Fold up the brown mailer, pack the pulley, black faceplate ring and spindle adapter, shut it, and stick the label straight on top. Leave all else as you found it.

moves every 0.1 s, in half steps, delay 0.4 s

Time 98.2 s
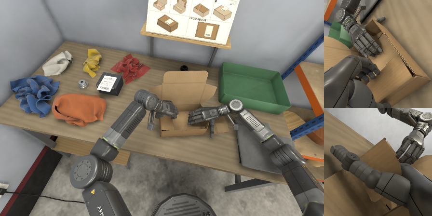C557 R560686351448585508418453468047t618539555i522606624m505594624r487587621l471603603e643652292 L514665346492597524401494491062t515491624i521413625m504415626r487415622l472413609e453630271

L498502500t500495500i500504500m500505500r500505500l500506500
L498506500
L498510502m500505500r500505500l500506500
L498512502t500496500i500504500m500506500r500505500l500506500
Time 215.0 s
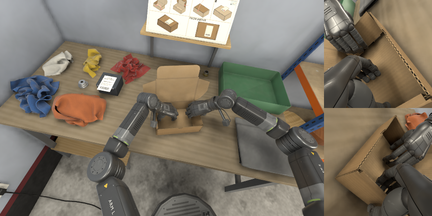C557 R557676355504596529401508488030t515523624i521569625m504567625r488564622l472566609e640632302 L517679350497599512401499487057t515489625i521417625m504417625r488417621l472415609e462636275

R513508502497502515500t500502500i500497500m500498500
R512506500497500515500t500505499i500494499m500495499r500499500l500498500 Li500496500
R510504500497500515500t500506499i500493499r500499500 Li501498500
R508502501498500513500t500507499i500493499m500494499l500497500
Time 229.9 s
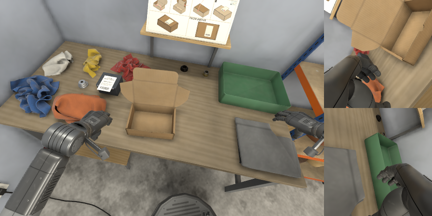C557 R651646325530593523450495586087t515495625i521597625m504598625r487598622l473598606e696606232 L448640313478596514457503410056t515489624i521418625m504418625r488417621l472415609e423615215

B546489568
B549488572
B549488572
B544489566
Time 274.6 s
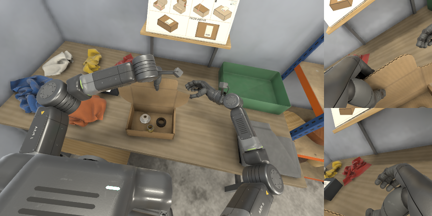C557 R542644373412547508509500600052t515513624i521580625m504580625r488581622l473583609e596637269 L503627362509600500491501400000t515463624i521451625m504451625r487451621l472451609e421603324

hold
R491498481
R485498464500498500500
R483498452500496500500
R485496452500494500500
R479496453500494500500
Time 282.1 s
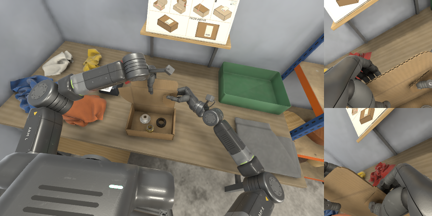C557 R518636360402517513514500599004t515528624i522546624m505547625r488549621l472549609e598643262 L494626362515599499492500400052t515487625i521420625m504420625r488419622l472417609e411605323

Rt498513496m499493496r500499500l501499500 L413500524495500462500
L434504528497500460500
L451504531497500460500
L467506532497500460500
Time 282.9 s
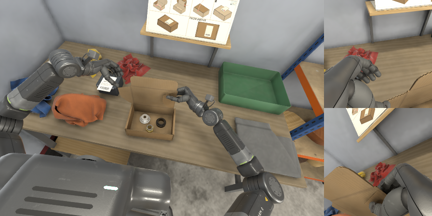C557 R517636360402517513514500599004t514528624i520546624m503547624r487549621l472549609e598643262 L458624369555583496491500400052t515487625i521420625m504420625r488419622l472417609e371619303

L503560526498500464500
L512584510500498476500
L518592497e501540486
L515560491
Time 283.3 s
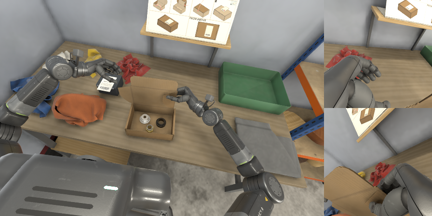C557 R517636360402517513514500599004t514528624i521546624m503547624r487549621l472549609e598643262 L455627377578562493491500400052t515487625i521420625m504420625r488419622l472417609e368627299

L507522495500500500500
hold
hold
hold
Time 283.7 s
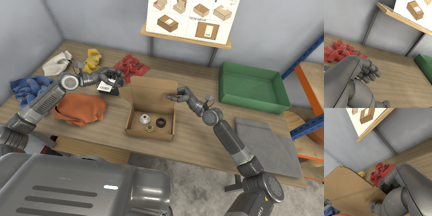C557 R517636361402518513514500599004t514528624i521546624m503547624r487549621l472549609e598643262 L456639380588547493492500400052t515487625i521420625m504420625r488419622l472417609e368637296

hold
hold
L502498498
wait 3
R500508498498502500500
R498516500496502501500
R498522500496502501500
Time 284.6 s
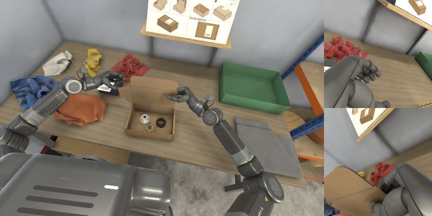C557 R517636360402518513514500599004t514528624i521546624m503547624r487549621l472549609e598643262 L458644380588547493492500400052t515487625i521420625m504420625r488419622l472417609e368637295

R498528502494502499500t496513496i499495498r500500501l500499500 L501498496
R498532502494502499500 L505498483500502500500
R500530502494502499500 L506498464500504500500
R500524500i499494498m502492496r501497499l498499500 L506498452500504500500
L505496450500506500500
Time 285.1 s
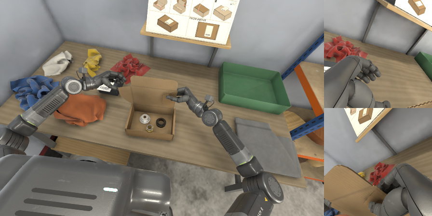C557 R517637361402517514515501599004t515527624i521546624m503547624r487549621l473549609e598644262 L458644379588547493492500400052t515487625i521420625m504420625r488419622l472417609e368637295

L510496452500506500500
L516498454500506500500
L527498459500508500500t501504500
L536498463500508500500t501505500
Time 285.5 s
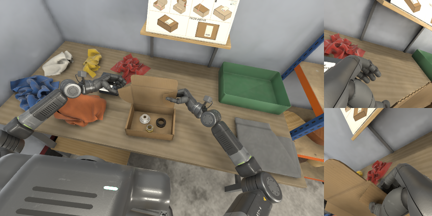C557 R517641362403517515516504599004t514527624i521546624m503546624r488548622l473548609e598645262 L459644373588547491490500401051t514485625i521420625m504420625r488419622l472417609e366637293

L544494472500506500500t501506500
L547492479
L549490489500500500500t502505500
L550488497500494500500t503505500
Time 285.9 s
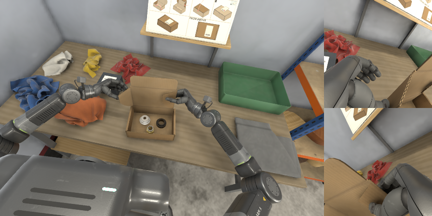C557 R517641362403517515516504599004t514526624i521545624m503545624r488547622l472548609e597645263 L462644364587547487485500401049t514484624i521420625m504420625r488419622l472417609e363636290

L548488510500488500500
L542488517500484500500t504501500
L532488521500484500500e527506524
L522490520500486498500t505497500e522504518
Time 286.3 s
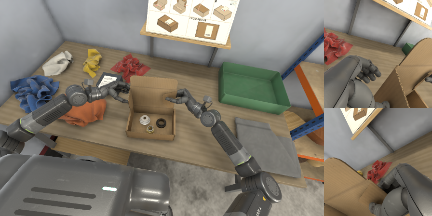C557 R517641362403517515516504599004t514526624i521545624m503546624r488547622l472548609e597645263 L469643361587547485483500401053t513487624i521420625m504420625r488419622l472417609e366637292

L516492522500490498500t504495500
L512496520500492500500t504494501
Rm502494496r499500500l500499499 L510496523t503493501
L508498521t503492501
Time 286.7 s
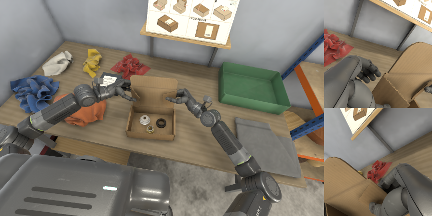C557 R517641362403517515516504599004t514527623i521546624m503546624r488547622l472548609e597645263 L478642365588547494493500400058t514492624i521420625m504420625r488419622l472417609e371639297

L506498513500498500500
L498496502500500500500t502491500
Ri499493497m498494497r501499499 L467486484500506500500
L432472472500510500500t501492499
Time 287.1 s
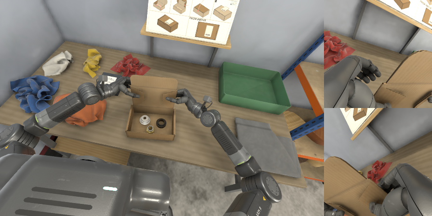C557 R517641362403517515516504599004t514527623i521546624m505546624r488548622l472548609e597645263 L480641369588547497497500400056t516491625i521420625m504420625r488419622l472417609e375640300

L413450481502510502500
Rm501493496 L419434502503506504500t499498499
L440422527504504513500t498504500
L460422540506502523500
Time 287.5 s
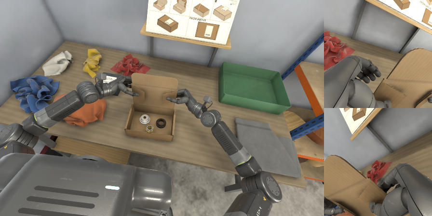C557 R517641362403517515516504599004t514528623i521547625m506547624r487548622l473547608e598645262 L479641369588547496496500400052t517486625i521420625m504420625r488419622l472417609e374639300

L485432539508500531500t499504500
L502444536510498535500
L525456528511498537500
L546462520509498539500
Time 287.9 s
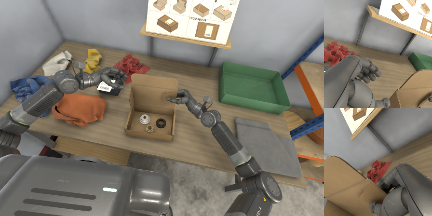C557 R517641362403517515516504599004t514528623i521547624m504547624r488548621l472548608e598645262 L463629369586550493491501400048t517482624i521420625m504420625r488419622l472417609e366631295

L573468509507498537500e573446558
L592472502507498537500
Rt498513497r499500500l501500500 L605478495506498535500
L610482492506496533500
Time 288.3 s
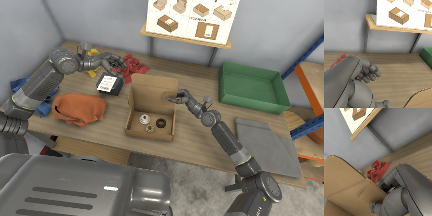C557 R517641362403517515516504599004t514528623i521547624m505546624r488548621l472548608e598645262 L462618377573569497491505401051t516486624i521420625m504420625r488419622l472417609e373623305

L612486490504496532500
L608486489503498530500
Rt498514496r501499500l499501501 L570492492504498520500
L526496495
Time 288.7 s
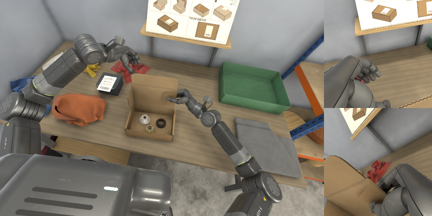C557 R517641362403517515516504599004t514527623i521546624m505546624r487548621l473548608e598645262 L481614378550587501490507401051t515486624i521420625m504420625r488419622l472417609e390612317

L498498498
hold
hold
hold
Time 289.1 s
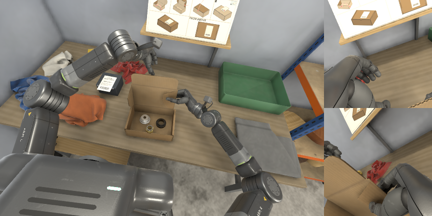C557 R517641362403517515516504599004t514528624i521547624m505547624r487548622l473548609e597645262 L498612377535594503491507401051t515486624i521420625m504420625r488419622l472417609e412603323

hold
L496500499
hold
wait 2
L513500492500502500500e508492501
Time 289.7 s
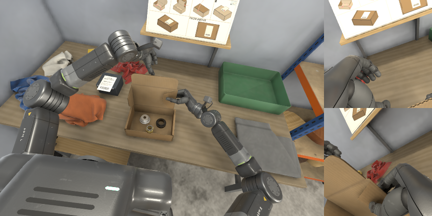C557 R517641362403517515516504599004t514528624i521547624m505547624r488548622l472549609e598645262 L498612377535594504491507401051t515486624i521420625m504420625r488419622l472417609e412603323

L525502483
L529500470500502500500
L518500464500502500500
L507500458t500502500
L498502456
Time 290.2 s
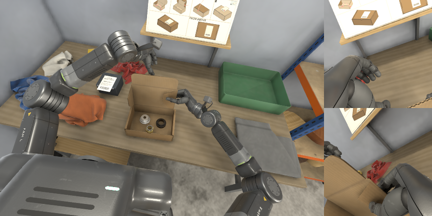C557 R517641362403517515516504599004t514528624i521547624m505547624r488548622l472549609e598645262 L497612377535594504491507401051t515486624i521420625m504420625r488419622l472417609e412603323

L494508456502500500500t500504501
Ri500497499 L492512457506500499500
L494520456512500500500t500505501
L495526460518500499500t500506500
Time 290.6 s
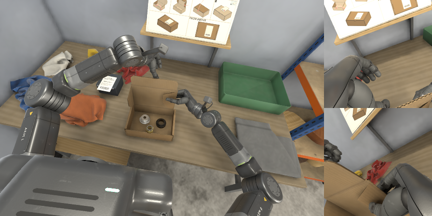C557 R517641361403517515515504599004t514526624i521545624m505546624r488547622l472549609e598645262 L502612370535594503489507401050t515484624i521420625m504420625r488419622l472417609e413602323

Rt498517496 L496534466524500498500t499508500
Ri499498499r500499499 L495542472528500497500t499509500e471526495
L495548483530500497500t499510500
L496548491530500497500
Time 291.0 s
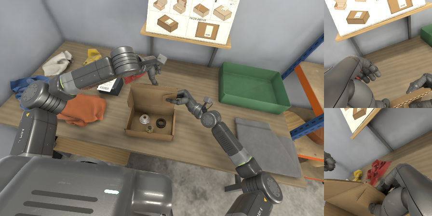C557 R517641361403517514515504599005t514525624i521544623m505545624r488547622l472549609e598645262 L502614362535593507490511401048t516482624i521420625m504420625r488419622l472417609e410604322

L499534496520500498500t498509500
L500518498t497508500
hold
hold
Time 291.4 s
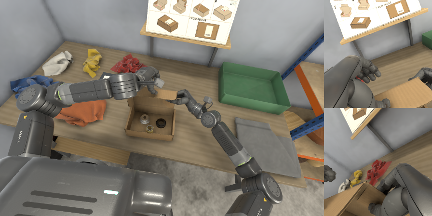C557 R517641361403517514515504599004t514525624i521544623m505545624r488547621l472549609e597645262 L501620357537590524490529405050t516484624i521420625m504420625r488419622l472417609e404608322

hold
R499504492508496497500 L495506493
R497502484517490495500t499515496m500496497r499500500 L494512481t497503500
R496502478525484493500t499514497m500496498 L493516471
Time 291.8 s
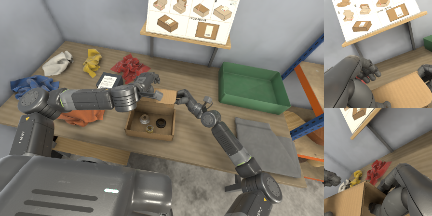C557 R517641361403517515515504599004t514526624i521544623m505545624r488547621l472549609e597645262 L501624357538587531490537408054t516489624i521420625m504420625r488419622l472417609e403612321

R496504476529480493500t499513497 L492520467t497501500
R497504474533480492500r501499500 L492524465
R497504474535480490500 L494526465t497500500
R497506474534480488500t498512497r501498499 L494528467t497499500e494510499
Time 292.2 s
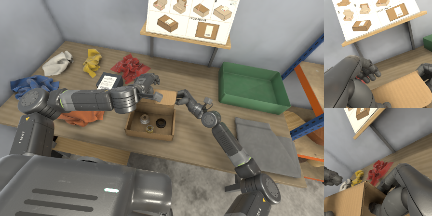C557 R517641360402517512512499599004t514526624i521545624m505546624r487548621l472549609e597647261 L501625355538587531490537408055t516490624i521420625m504420625r488419622l472417609e403612321

R497508474536478485500 L494530469t497498501
R499508474536480485500 L495532470t497498501
R499510474536482485500 L495536470t497497500
R499512474536484485500 L495536474t498496500
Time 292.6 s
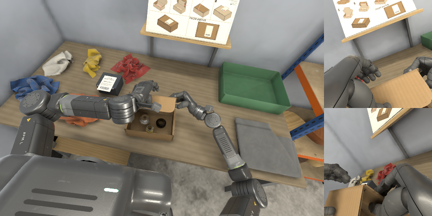C557 R516642355402520504500481598004t514526624i521545624m505546624r487548622l472549609e591657259 L500628349538587531490537408056t515491624i521420625m504420625r488419622l472417609e403615321

R499512474536486483500 L496538476
R500514476536486483500 L496536478t498496499
R500516476536488483500e497508496 L496538480t498495499
R500518476536488483500 L497540482e498520498
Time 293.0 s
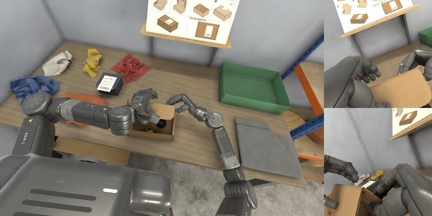C557 R516643349405530496483456588005t514526624i521545624m505546624r488546621l472549609e586662259 L499635342538587531490537408055t514490625i521420625m504420625r488419622l472417609e403617321

R500518476535490481500t500512497i500498499m500496498 L498540486e498518498
R500518478534492484500 L498538490t498495500
R500520480532494484500 L497538492t498494500
R499518482528494487500 L497534492
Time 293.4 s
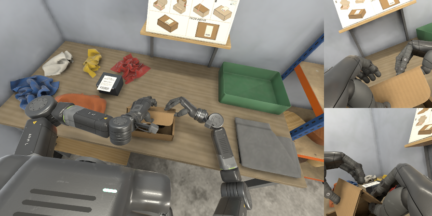C557 R515646344409540496470439573005t514526624i521546624m505546624r488546621l472549609e584665258 L499642337538587531490537408054t515489625i521420625m504420625r488419622l472417609e403622320

R499516484526496487500 L497528494
R499514486522496488500 L498522498
R500514488518498489500 L498518498t498494499
R500512488515498491500 L498516500
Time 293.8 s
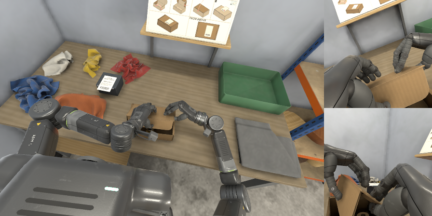C557 R515650341413549503461427556006t514526624i521547625m505548625r488546621l472549609e583668256 L499650334538587531490537408054t515488624i521420625m504420625r488419622l472417609e403626320

R500512490513498492500 L498516500
R499508494509498492500 Lr499501500
L496506503500500500500t500492499r499502500
Lt501493500i500502500r500501500l500505500
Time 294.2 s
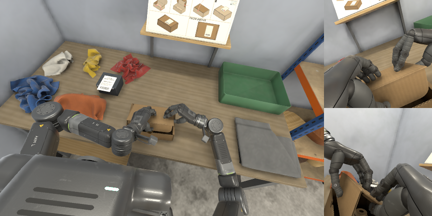C557 R515653339415552510456421543007t514526624i521548625m505548625r488546621l472549609e582670254 L499654333538587531490537408054t515488625i521420625m504419625r488419622l472417609e403629319

Lt502490500i500504500m500502500r500501500
Lt501491500
Rt500506499i500498499m500497498
R502500498t500501500i500501500m500499500
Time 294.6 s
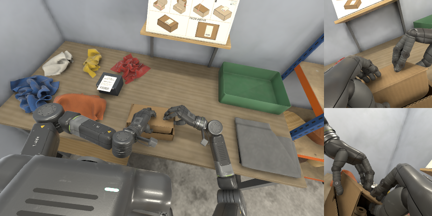C557 R515655338416553514455419538008t514526624i521548625m505548625r488546621l472549609e581672253 L499656332538587532490538408055t514489624i521420625m504419625r488418622l472417609e403631319

Rt500499500m500501500r500501500l500501500
R504498497t500499500i500502501m500502500r500502500l500502500 Lt500492499
R516498497i500502501m500502500r500503500l500503500 Lt500494499i500499500m500501500
R538496495t500499500i500503501m500503500r500504500l500504500 Lt500495500i500498500
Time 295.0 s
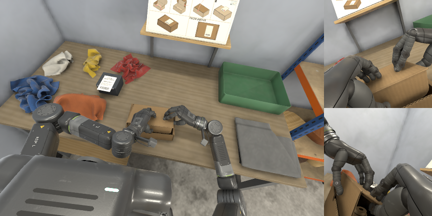C557 R515655338416553514455419538008t513525624i521548625m505548625r488546621l472549609e581672253 L498656332538587532490538408053t515489625i521423625m504418625r488418622l472422609e402631319

R554492492499500496500t501495499i500511499m500513499r500513501l499512500 Lt501496500
R559486489497504494500i500517498m500511499r500518502l499513500 Lr499500500
R557474488494508489500t501498500i499515499m500511500r500514501l500513500 Lt500492500i500501500
R554462484491512481500t501503501i500507500m500506501r500508500e561452475 Lt500490499i500502500r500501500
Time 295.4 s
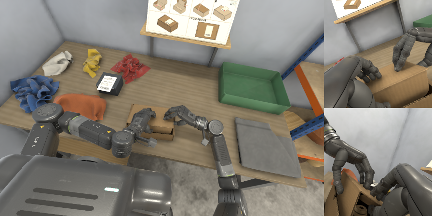C557 R516655337417554513454420538015t514521624i522551626m505551626r488548621l473551609e582671253 L498656332538587532489538408053t515489624i521423625m504418625r488418621l472422609e402631319

R548454483488516476500t501505501l501504500 Lr500501500
R540452483485518474500t500506500m500502500l500502500 Lm500503500
R533450482485520474500t500505500i500499500 L497500494t500492500r500501500
R531450482485520474500t500505500 L496500480t500495500i500499500m500503500e507498503
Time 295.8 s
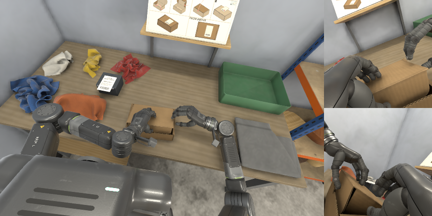C557 R526654336419557514452422540030t514517624i521563625m504561625r488562622l472562609e588667249 L498656332538587531490538408055t515490624i521422625m504418625r488417621l472422609e402631319

R530452484485518472500t500505500 L495500470493498505500t499496500m499503500r500501500
R530450484487518472500t500503500 L495504472486498513500t500498500i500498500r500501500
R524460486490514477500 L495510483477496518500t500502500i500497500r500504500l500496500
R513478492494508489500 L497512492475496521500m500505499r500504500
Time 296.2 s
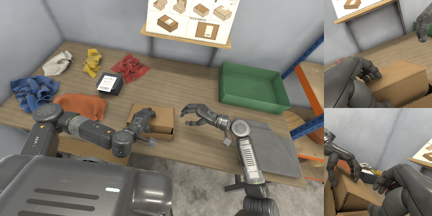C557 R537645333433572517445436554028t515523624i521566625m504566625r488566621l473568609e600655245 L498656332538587532490538408053t515487624i521423625m505417625r488416622l472422609e402631319

L496510501473494521500r500503500l500496500
L497510505473496521500m500505499
R496498499 L497512507473496521500m500504500
L497512505474496523500e526484508
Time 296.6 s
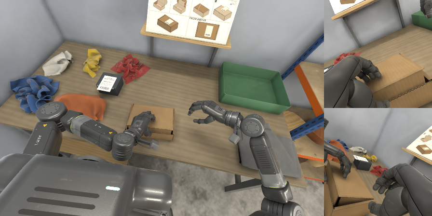C557 R543636330449584517442452566024t515527624i521566625m504566625r488566621l472568609e608642243 L498658327531592525489530405051t515485624i521422625m504416626r488417622l472421609e406630320

L496510503481496518500
L498504500489498508500
L498502498496498503500m500500501
Lm500499501
